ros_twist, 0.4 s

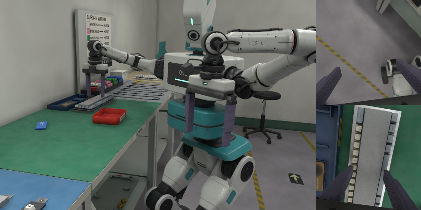R 273 -540 65, 0 0 -100, -59 81 0, 70. L 367 328 123, 0 0 -100, 0 -100 0, 128. Base. Camera 966 826 403, -62 -74 -25, -77 63 3

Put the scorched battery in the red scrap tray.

right_twist: {linear: {x: 0.124, y: -0.086, z: 0.026}, angular: {x: 0.00, y: 0.00, z: 0.00}}
right_gripper: {position: 0.048}
left_twist: {linear: {x: 0.000, y: 0.000, z: 0.000}, angular: {x: 0.00, y: 0.00, z: 0.00}}
left_gripper: {position: 0.128}
cmd_vel: {linear: {x: 0.000, y: 0.000}, angular: {z: 0.000}}
